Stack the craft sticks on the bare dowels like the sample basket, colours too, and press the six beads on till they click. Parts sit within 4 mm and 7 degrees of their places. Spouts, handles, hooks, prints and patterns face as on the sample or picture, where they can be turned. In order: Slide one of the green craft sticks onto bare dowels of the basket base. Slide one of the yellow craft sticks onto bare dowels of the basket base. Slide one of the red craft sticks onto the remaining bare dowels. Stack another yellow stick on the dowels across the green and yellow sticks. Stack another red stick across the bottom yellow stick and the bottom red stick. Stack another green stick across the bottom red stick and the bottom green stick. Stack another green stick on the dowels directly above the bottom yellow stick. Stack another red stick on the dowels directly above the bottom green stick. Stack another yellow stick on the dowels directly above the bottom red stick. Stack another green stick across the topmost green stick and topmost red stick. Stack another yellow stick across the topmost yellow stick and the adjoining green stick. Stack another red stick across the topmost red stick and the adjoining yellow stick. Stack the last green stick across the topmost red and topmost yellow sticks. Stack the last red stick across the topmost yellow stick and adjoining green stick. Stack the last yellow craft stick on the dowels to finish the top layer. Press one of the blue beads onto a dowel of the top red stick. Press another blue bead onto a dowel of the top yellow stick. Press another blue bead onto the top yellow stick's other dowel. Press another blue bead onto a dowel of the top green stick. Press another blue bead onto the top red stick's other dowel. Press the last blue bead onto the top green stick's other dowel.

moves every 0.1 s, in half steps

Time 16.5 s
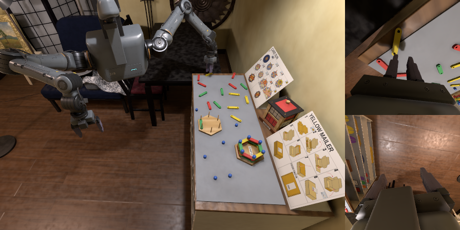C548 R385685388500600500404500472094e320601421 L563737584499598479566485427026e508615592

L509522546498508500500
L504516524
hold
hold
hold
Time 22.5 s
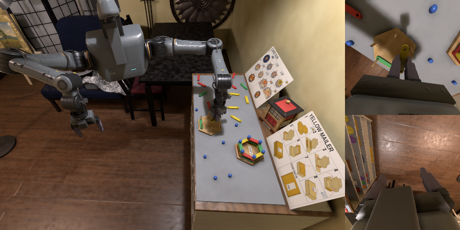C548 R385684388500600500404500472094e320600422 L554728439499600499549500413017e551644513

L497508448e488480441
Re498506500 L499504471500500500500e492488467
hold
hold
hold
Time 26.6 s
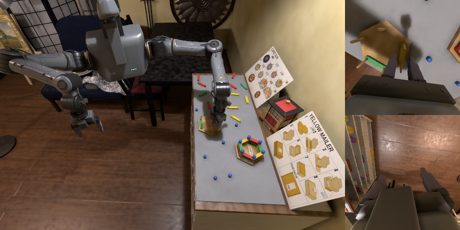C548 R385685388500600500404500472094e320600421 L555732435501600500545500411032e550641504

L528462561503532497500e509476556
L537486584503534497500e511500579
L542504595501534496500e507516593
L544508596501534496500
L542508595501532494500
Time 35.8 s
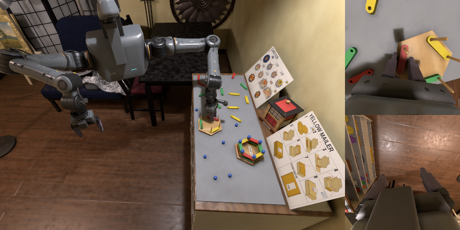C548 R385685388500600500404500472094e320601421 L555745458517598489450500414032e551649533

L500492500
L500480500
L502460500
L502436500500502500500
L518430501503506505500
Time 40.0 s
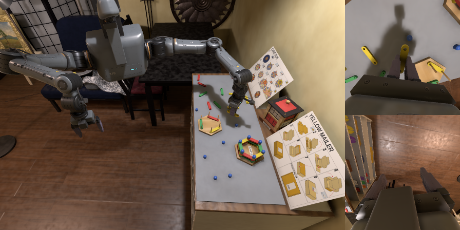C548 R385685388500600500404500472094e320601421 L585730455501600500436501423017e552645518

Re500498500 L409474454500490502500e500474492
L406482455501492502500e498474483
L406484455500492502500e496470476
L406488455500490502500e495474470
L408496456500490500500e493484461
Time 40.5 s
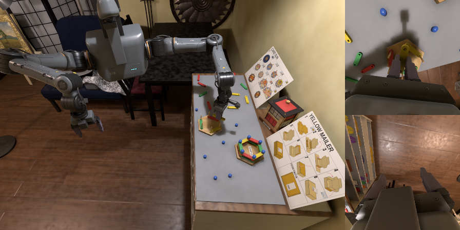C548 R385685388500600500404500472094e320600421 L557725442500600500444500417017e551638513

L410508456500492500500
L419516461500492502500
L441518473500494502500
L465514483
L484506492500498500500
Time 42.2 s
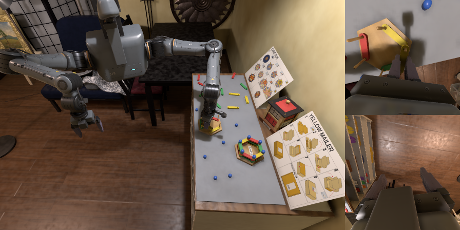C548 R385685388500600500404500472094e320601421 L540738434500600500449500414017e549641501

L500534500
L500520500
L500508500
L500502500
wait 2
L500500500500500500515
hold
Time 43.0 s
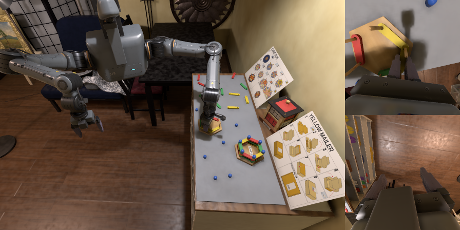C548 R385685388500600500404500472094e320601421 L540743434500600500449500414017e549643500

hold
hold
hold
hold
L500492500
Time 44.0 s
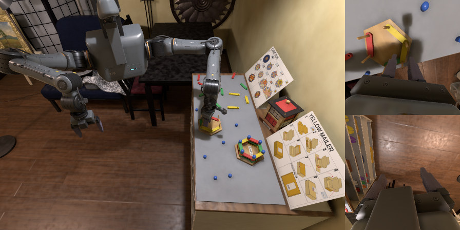C548 R385684388500600500404500472094e320600421 L540729437500600500448500414032e550638506

L502488598500506500500
L502502608
L503506608502504500500
L504508606502504500500
L503508596500504500500
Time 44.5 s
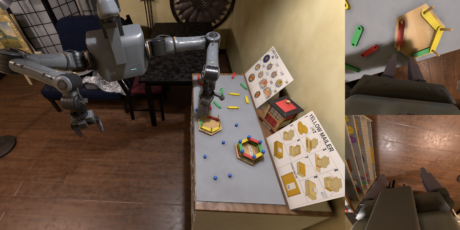C548 R385685388500600500404500472094e320600421 L542728465500600500445500417032e551644536

L501508577
L503506563502502500500e484510564
Re500498500 L503504561502504500500e481502559
L503506577e472494578
L502508598500504500500e459482595
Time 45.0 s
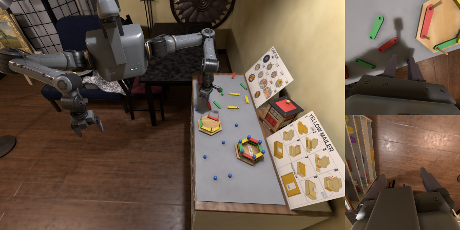C548 R385685388500600500404500472094e320600421 L542730486500600500442500418032e545647556

Re500498502 L504508606500504500500e448464598
L504508606500504500500e442444590
L504508606500504500500e437436579
L504506606500504500500e429444575
L504506606500504502500
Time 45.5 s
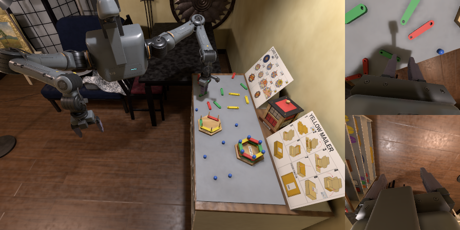C548 R385685388500600500404500472094e320600422 L544732513500600500439500421032e529633581

L504508606500504502500
L504510606500504500500e424476557
L502512606500504500500e426482549
L502520599500504500500e437486536
L504528592500504500500e450494526
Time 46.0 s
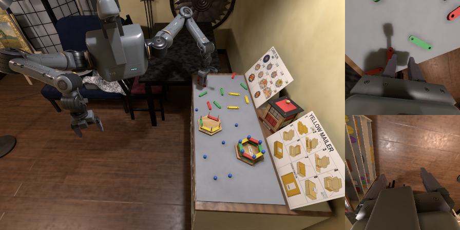C548 R385685388500600500404500472094e320600422 L545735542500600499436499423032e509626595

L502526566
L500520539500502500500e489492503
L502512517e503488495
Le505494495
hold
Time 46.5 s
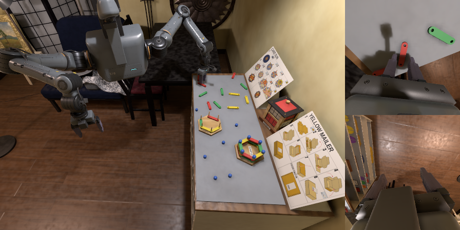C548 R385685388500600500404500472094e320600422 L546740555500600499435499424032e505625597

hold
hold
L500508500
L498518500502500499500e515496491
L498528500e524492486
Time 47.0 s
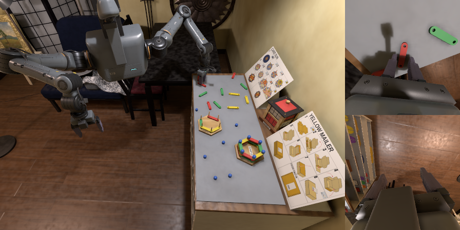C548 R385685388500600500404500472094e320600422 L545743555500600500434500424032e507625596

L500534500e524500487
L500528500
L500518502
L500510500
hold
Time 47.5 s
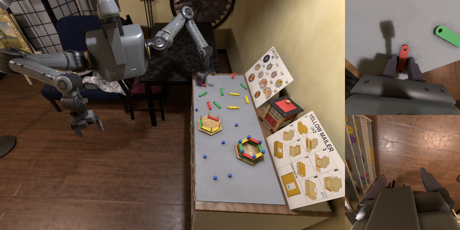C548 R385685388500600500404500471094e320600422 L545749555500600501435501424032e511626594

hold
L500500500500500500468
hold
hold
hold
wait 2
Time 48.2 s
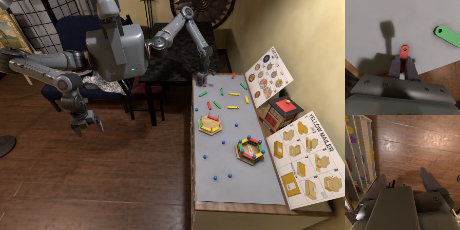C548 R385685388500600500404500472094e320600422 L545749555500600501435501424017e511626594

hold
Le511482488
Le523462475
Le526458470
Le527460466
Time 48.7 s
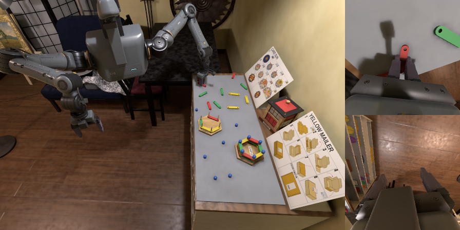C548 R385685388500600500404500472094e320600422 L545749555500600501435501424017e515620589

Le528462464
Le528464462
Le529470460
Le527470459
Le525472457
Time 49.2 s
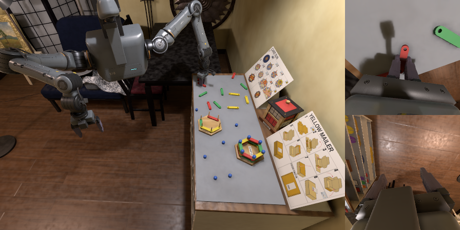C548 R385685388500600500404500472094e320600422 L545749555500600501435501424017e523611578

Le525476457
Le525480457
L500498500e523482456
Le522484456
L500498500e522484456
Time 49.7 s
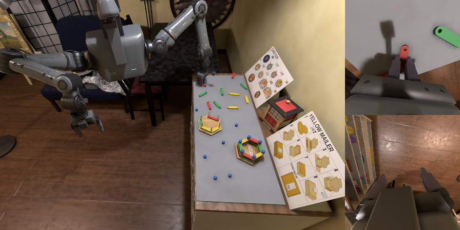C548 R385685388500600500404500472094e320600422 L545748555500600501435501424017e529605566

L500486500e509478465
L501468496500502500500e490468481
L503444486500512500500
L506430467500520500500
L510446436500522500500
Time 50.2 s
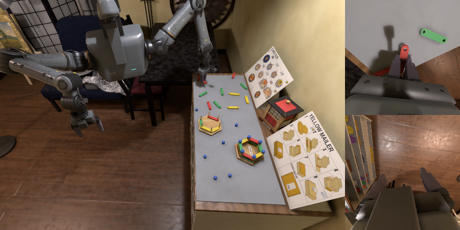C548 R385685388500600500404500472094e320600422 L546736549501600501427501431017e526595559

L514470411500524500500
L515484399500524500500
L516488397500522500500
L516490397500520502500
L516492397500522502500
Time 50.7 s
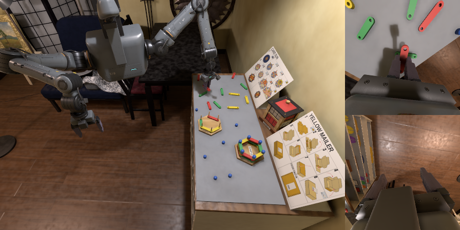C548 R385685388500600500404500472094e320600422 L550731521500600501414500449017e530594552

L518492395498522500500
L518490397498522500500
L518490397500522500500
L516490395500522500500
L516490397500522500500
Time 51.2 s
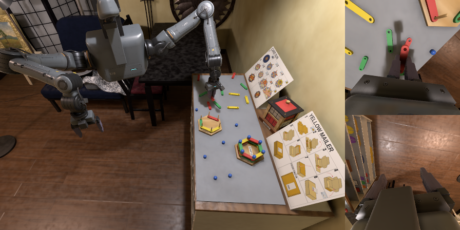C548 R385685388500600500404500472094e320600422 L555729493500600500405500468017e539603543

L516490397500522500500
L516490395498522500500
L516490395498520500500
L517494399499520498500
L517496401500522500500
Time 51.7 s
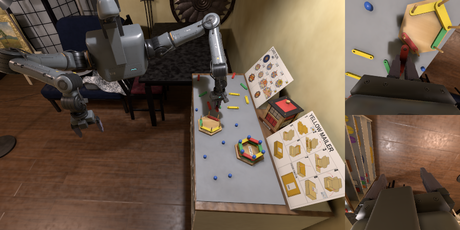C548 R385685388500600500404500472094e320600422 L559727468500600500401500486017e546614528

L514502403500522500500
L513508408498518500500
L507510432498514500500
L505506458500510500500
L502502482
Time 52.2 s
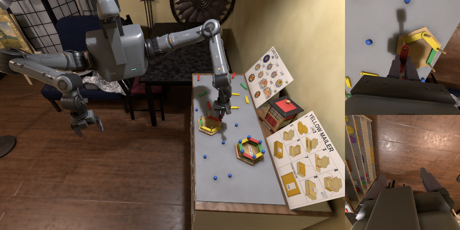C548 R385685388500600500404500472094e320600422 L562728446500600501400500502017e544614505

L501500496
L500500500
hold
hold
L502506500498498501500
L502512500
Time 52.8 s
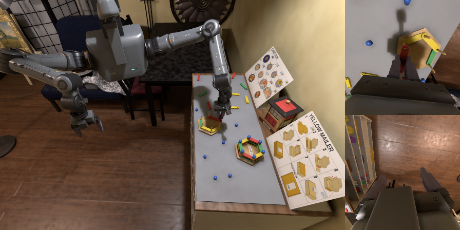C548 R385685388500600500404500472094e320600422 L562729446500600500400500501017e544614505

L502514500
L500516500
L500526500
L500534500
L500542500
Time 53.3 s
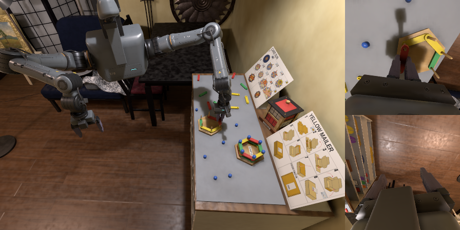C548 R385685388500600500404500472094e320600422 L562734446500600499400500501017e545617503

L500544500
L500534500
L500520500
L500508500
hold
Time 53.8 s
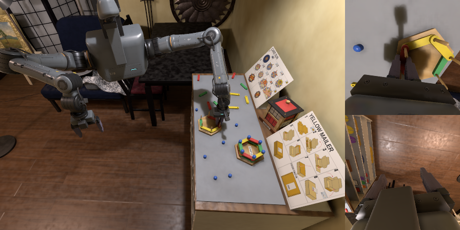C548 R385685388500600500404500471094e320600422 L562743446500600499400500500017e545621500

hold
L500500500500500500515
hold
hold
hold
hold
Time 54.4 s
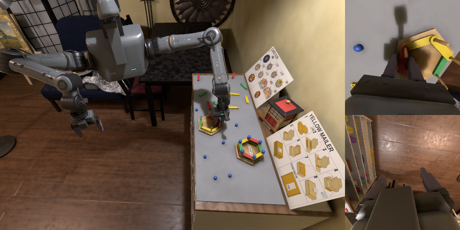C548 R385685388500600500404500472094e320600422 L562743446500600499400500501032e545621500

hold
L500492500
L500478500
L501454502
L504426509
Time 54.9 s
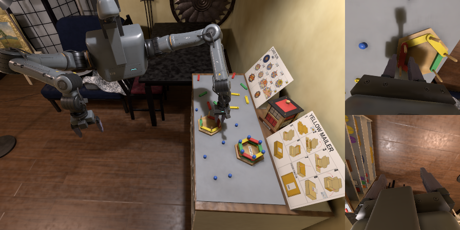C548 R385685388500600500404500472094e320600422 L562738446500600499400500501032e545618502

L510428535
L519462573
L524492601502502500500
L524506607
L523512605500502500500
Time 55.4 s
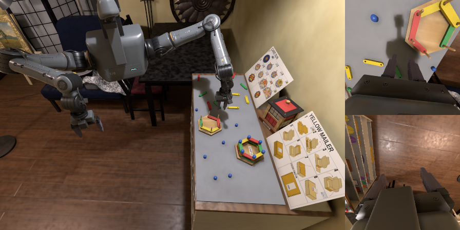C548 R385685388500600500404500471094e320600422 L568729469500600499400500502032e547615524

L524514607
L525512605e482474553
L527512606502502499500
L526512608
L526512608
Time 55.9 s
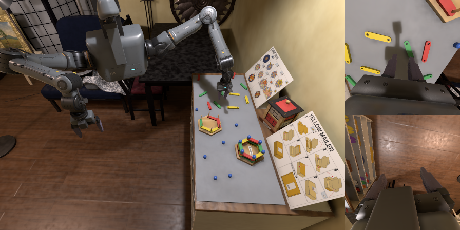C548 R385685388500600500404500472094e320600422 L575732498500600500400500503032e543609540

L524512607500502500500
L524512607
L525518603
L523526595502502500500
L518528577
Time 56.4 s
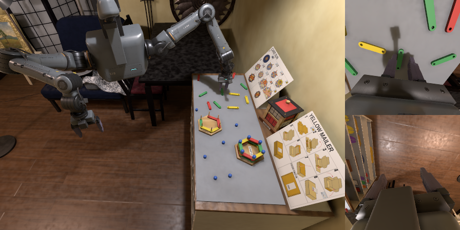C548 R385685388500600500404500472094e320600422 L582737526500600500400500505032e540606546

L512524550
L508516527
L502508509
hold
hold
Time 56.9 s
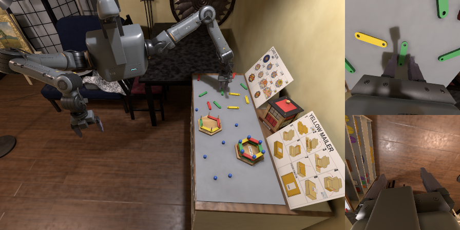C548 R385685388500600500404500472094e320600422 L583740531500600500400500505032e540608547

L500508500
L500518500
L499528498
L499534498
L498530500
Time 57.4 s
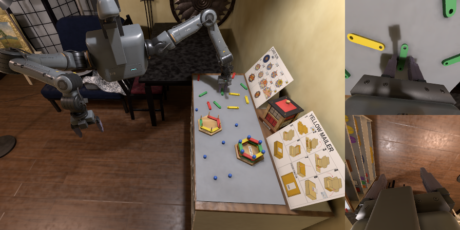C548 R385685388500600500404500472094e320600422 L583747530500600500400500505032e542613546

L500520500
L502508500
hold
hold
L500500500498500500468
hold
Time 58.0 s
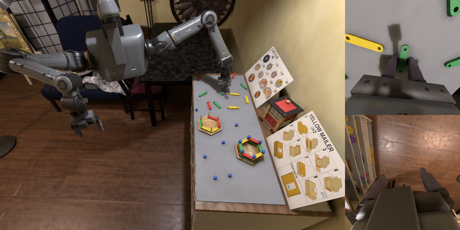C548 R385685388500600500404500472094e320600422 L583749531500600500400500505032e543615546

hold
hold
hold
hold
hold
hold
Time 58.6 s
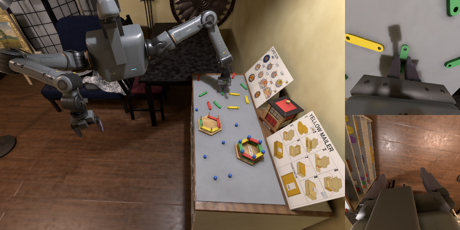C548 R385685388500600500404500472094e320600422 L583749531500600499400500505017e543615546

L500492500
L500480500
L498460493500508500500
L491438485500520500500
L480436466502528500500
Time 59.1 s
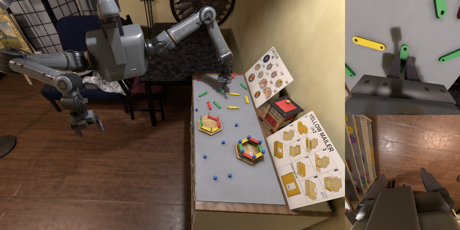C548 R385685388500600500404500472094e320600422 L582740529500600499401500512017e540607546

L467452442502532500500
L456470423500534500500
L449482415500532500500
L450486413500532500500
L448488411500532502500
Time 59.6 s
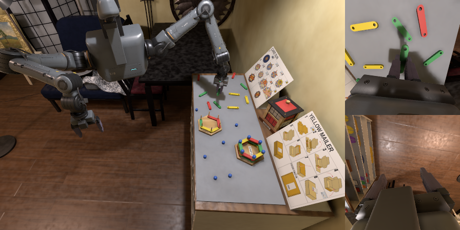C548 R385685388500600500404500472094e320600422 L570731509501600500409501542017e537600540

L448488411500532502500
L448488412500532500500
L448486412500530500500
L448486411500530502500
L450490411500532502500
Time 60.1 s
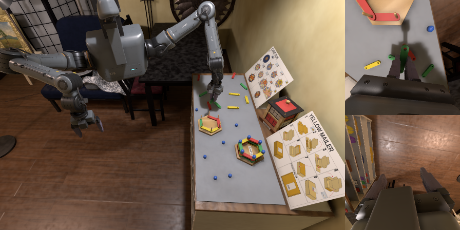C548 R385685388500600500404500472094e320600422 L556728484500600500426500567017e539600531

L450494413500532500500
L450498413500530500500
L451504415500528500500
L461508432498524500500
L474506454498518501500
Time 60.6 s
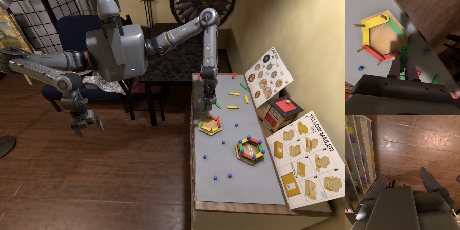C548 R385685388500600500404500472094e320600422 L543728464500600500446500584017e541603514

L486504476
L494502490500502500500
hold
hold
hold
hold
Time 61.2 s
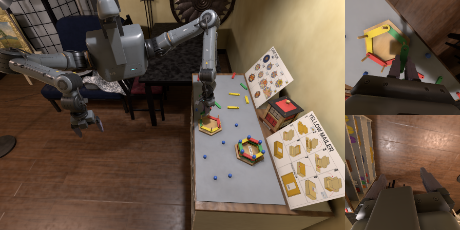C548 R385685388500600500404500471094e320600422 L540729459500600500451500587017e540604511

L502506500
L502512499
L500514498
L500514500
L500524502
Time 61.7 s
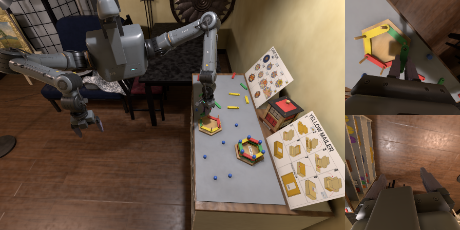C548 R385685388500600500404500472094e320600422 L541731459500600500451500587017e541605509

L500536500
L500542500
L500542500
L500532500
L500520498
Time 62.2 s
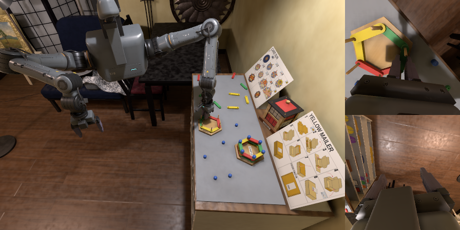C548 R385685388500600500404500472094e320600422 L541742459500600500451500587017e543612505

hold
L500502500
hold
hold
L500500500500500500515
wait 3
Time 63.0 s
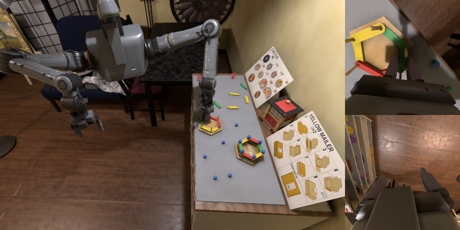C548 R385685388500600500404500472094e320600422 L541743459500600500451500587032e543612504

hold
hold
L500494502
L500482502
L500460502
L501432502
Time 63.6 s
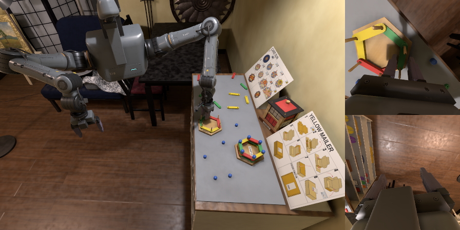C548 R385685388500600500404500472094e320600422 L541738459500600500451500587032e543610506

L504432526500498500500
L505458561500496498500
L502486589502496500500
L502504598502496500500
L504514598500496500500
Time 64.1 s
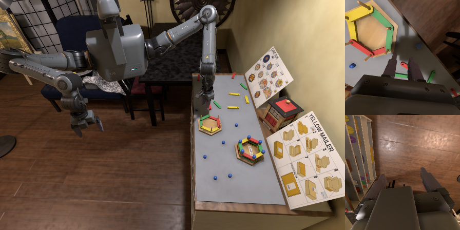C548 R385685388500600500404500471094e320600422 L542729476500600500448500585032e541602526

L506516598e483478551
L505514600500496500500
L505514600
L503516600502496500500
L505518600502496500500
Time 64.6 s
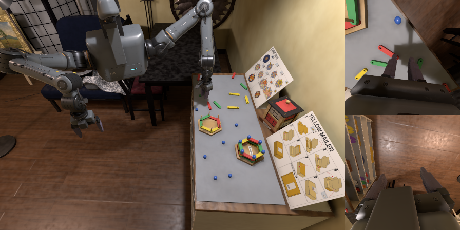C548 R385685388500600500404500472094e320600422 L543733504500600500445500584032e536596538

L504522596500496500500
L505528588
L503528569500498500500
L501522546
L502514525
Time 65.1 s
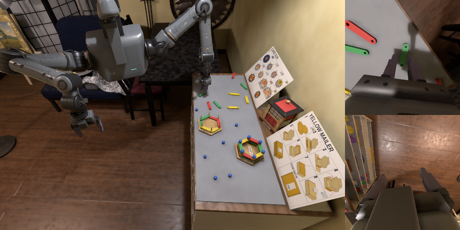C548 R385685388500600500404500472094e320600422 L544739523500600499443500582032e535597543

hold
hold
hold
L498510500502498500500
L499520498
